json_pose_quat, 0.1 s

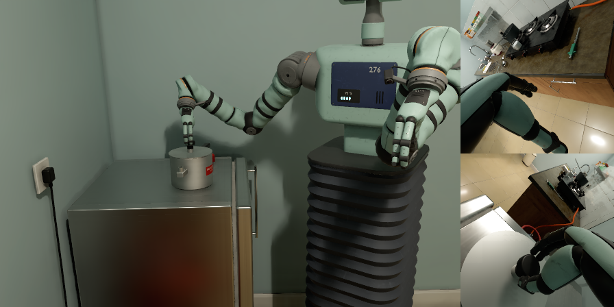R 225 -549 1009, 0 0 -100, 84 55 0, 35, tips 13 15 104, 20 63 105, 6 63 105. L 529 223 1144, 0 0 -100, -100 0 0, 81, tips 13 10 103, 18 -89 104, 3 -90 105. Base. Camera 1266 374 1349, -78 -56 -27, -58 82 -3
{"right": {"position": [0.225, -0.549, 1.009], "rotation": [0.001, 0.477, 0.879, -0.002], "gripper": 0.035, "thumb": [0.013, 0.015, 0.104], "index": [0.020, 0.063, 0.105], "middle": [0.006, 0.063, 0.105]}, "left": {"position": [0.529, 0.223, 1.144], "rotation": [0.001, 0.707, -0.707, -0.002], "gripper": 0.081, "thumb": [0.013, 0.010, 0.103], "index": [0.018, -0.089, 0.104], "middle": [0.003, -0.090, 0.105]}, "base": [0.000, 0.000, 0.000]}

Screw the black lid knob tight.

{"right": {"position": [0.224, -0.549, 1.009], "rotation": [0.001, 0.390, 0.921, -0.001], "gripper": 0.028, "thumb": [0.013, 0.019, 0.104], "index": [0.020, 0.059, 0.105], "middle": [0.006, 0.058, 0.105]}}
